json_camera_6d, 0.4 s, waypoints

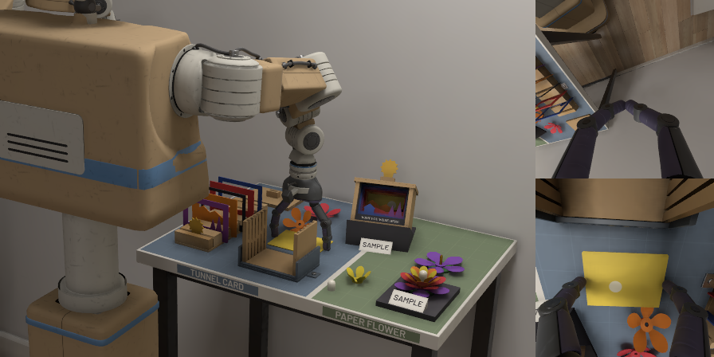R 72 132 1985, -3 94 34, -87 -19 46, 112, tips 0 -65 146, 0 64 147. L -346 -141 2153, 15 88 44, -65 -25 72, 0, tips 0 8 145, 0 -5 146. Base. Camera 807, 3 -94 -34
{"right": {"position": [0.072, 0.132, 1.985], "rotation": [-0.495, 0.282, -0.822, -0.868, -0.190, 0.458], "gripper": 0.112, "thumb": [0.000, -0.065, 0.146], "index": [0.000, 0.064, 0.147]}, "left": {"position": [-0.346, -0.141, 2.153], "rotation": [-0.744, 0.394, -0.539, -0.651, -0.249, 0.717], "gripper": 0.000, "thumb": [0.000, 0.008, 0.145], "index": [0.000, -0.005, 0.146]}, "base": [0.000, 0.000, 0.000]}

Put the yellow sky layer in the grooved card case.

{"right": {"position": [0.074, 0.130, 1.983], "rotation": [-0.496, 0.282, -0.822, -0.868, -0.187, 0.460], "gripper": 0.099, "thumb": [0.000, -0.060, 0.148], "index": [0.000, 0.055, 0.148]}, "left": {"position": [-0.345, -0.141, 2.153], "rotation": [-0.744, 0.394, -0.539, -0.651, -0.249, 0.717], "gripper": 0.001, "thumb": [0.000, 0.006, 0.144], "index": [0.000, -0.002, 0.145]}, "base": [0.000, 0.000, 0.000]}
